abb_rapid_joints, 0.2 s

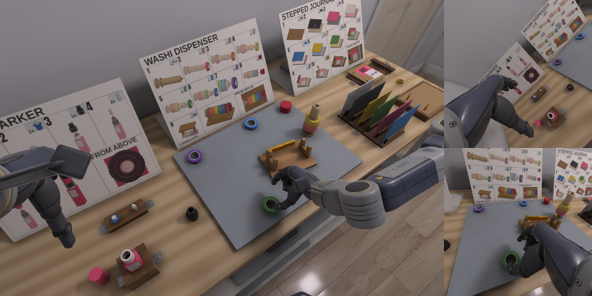R joints 22 63 -103 117 14 -87 130, 415 33 907, 18 47 -87, 93 -36 0, 37, tips 15 11 124, 15 83 125, 6 43 74, -10 40 66, -21 39 59. L joints 90 89 -46 100 91 -97 10, 393 424 1170, 0 0 -100, -100 0 0, 96, tips 15 12 123, 21 -106 124, 4 -106 125, -13 -107 122, -28 -104 102. Torso joints 573. Base. Camera 148 257 1507, 60 -18 -78, -33 -94 -3
T_ROB_R: MoveAbsJ [22.4,63.4,-103.4,117.3,14.1,-87.3,129.7], vmax, fine, tool0;
T_ROB_R: g_MoveTo 37.4;
T_ROB_R: Set_thumb [15.1,10.6,124.3];
T_ROB_R: Set_index [15.3,82.8,125.4];
T_ROB_R: Set_middle [6.3,43.2,74.4];
T_ROB_R: Set_ring [-9.5,39.9,65.6];
T_ROB_R: Set_little [-21.0,38.9,59.3];
T_ROB_L: MoveAbsJ [89.9,89.4,-46.4,100.5,90.7,-96.7,10.2], vmax, fine, tool0;
T_ROB_L: g_MoveTo 96.0;
T_ROB_L: Set_thumb [15.1,12.0,123.1];
T_ROB_L: Set_index [21.1,-105.7,124.2];
T_ROB_L: Set_middle [4.0,-106.2,125.3];
T_ROB_L: Set_ring [-12.5,-106.9,121.5];
T_ROB_L: Set_little [-28.1,-104.4,102.2];
Set_torso [572.8];
Set_base [0.0,0.0,0.0];

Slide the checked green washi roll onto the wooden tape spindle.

T_ROB_R: MoveAbsJ [20.6,60.8,-106.5,115.2,10.5,-86.8,132.2], vmax, fine, tool0;
T_ROB_R: g_MoveTo 37.3;
T_ROB_R: Set_thumb [15.0,10.7,124.3];
T_ROB_R: Set_index [15.3,83.0,125.4];
T_ROB_R: Set_middle [6.3,43.2,74.5];
T_ROB_R: Set_ring [-9.6,40.0,65.1];
T_ROB_R: Set_little [-21.4,39.7,58.6];
T_ROB_L: MoveAbsJ [89.9,89.3,-46.5,100.7,90.6,-96.6,10.4], vmax, fine, tool0;
Set_torso [574.2];
Set_base [-0.1,-0.1,0.0];
